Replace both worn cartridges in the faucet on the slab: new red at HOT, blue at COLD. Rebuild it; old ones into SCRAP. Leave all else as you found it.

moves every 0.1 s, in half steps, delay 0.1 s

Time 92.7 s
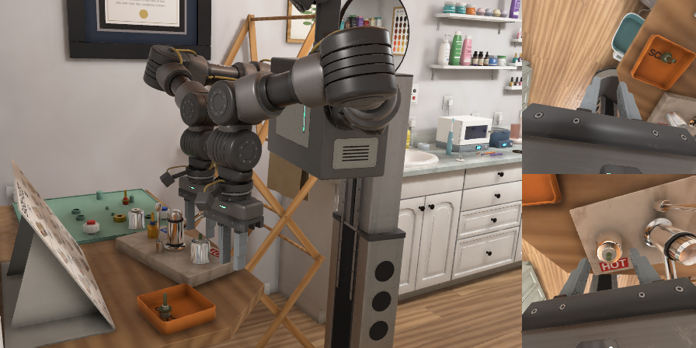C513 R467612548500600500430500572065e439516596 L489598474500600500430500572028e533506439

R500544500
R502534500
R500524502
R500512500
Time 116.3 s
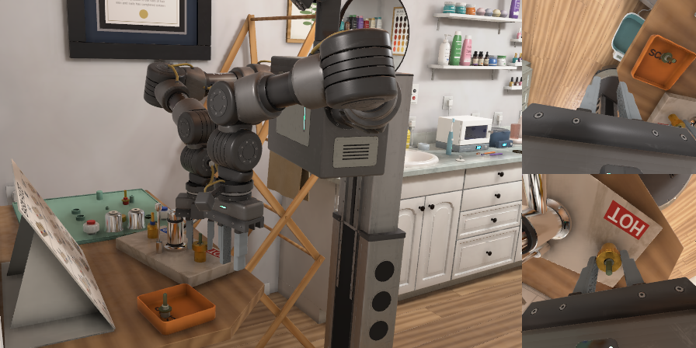C513 R467620548500600500600500505036e438526596 L489598474500600500430500572028e532506439

R498498500500388500500e507470493
R498498500500390500500
R498498500500388500500
R498498500500390500500e512466490
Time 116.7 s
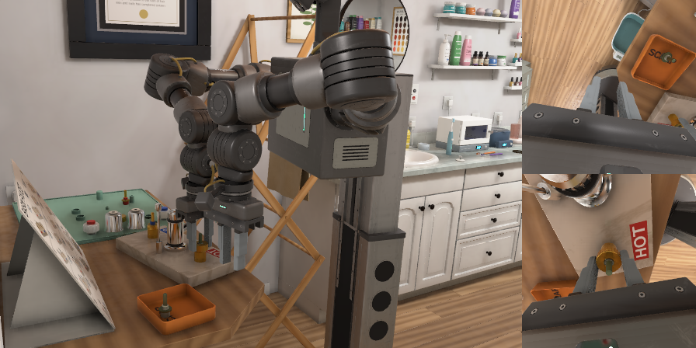C513 R467620548501600500566500575036e440521594 L489598474500600500430500572028e533507439

R498498500500390502500 Le500494502
R498498500498390502500
R498498500498388500500e504492497
R498498500500390500500
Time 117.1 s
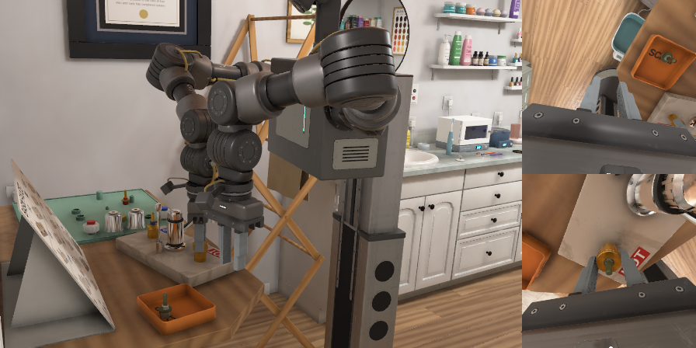C513 R467620548500600500482500598036e442515592 L489598474500600500430500572028e533506439

R498498500500390500500e500498500
R498498500498390500500e498502502
R498498500498390500500e498504502
R498498500500392500500e500500500
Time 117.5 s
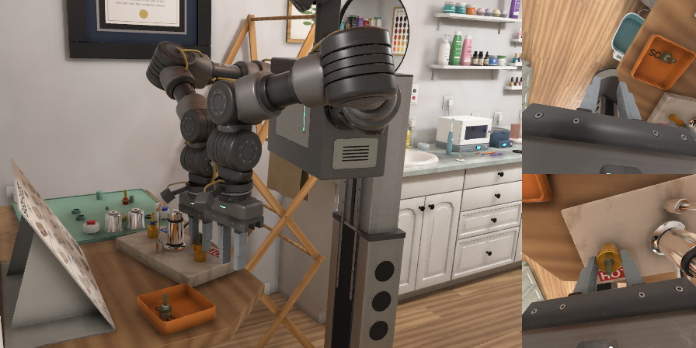C513 R467620548500600500417500556036e443515592 L489598474500600500430500572028e533506439

R498498500500392500500
R498498500498392500500e498500502
R498498500500390500500
R498498500500390500500e498500502
